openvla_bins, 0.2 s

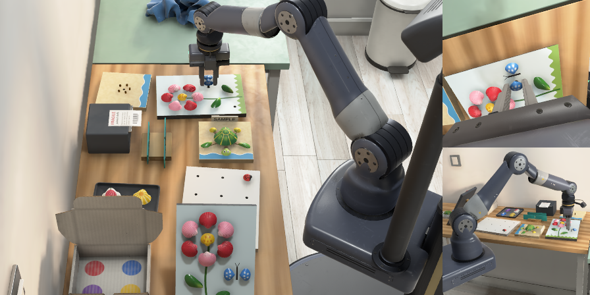R -37 -192 2121, -3 68 73, 99 -5 9, 26. Camera 2230, 4 -70 -72

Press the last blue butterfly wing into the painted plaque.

128 132 132 128 128 128 37
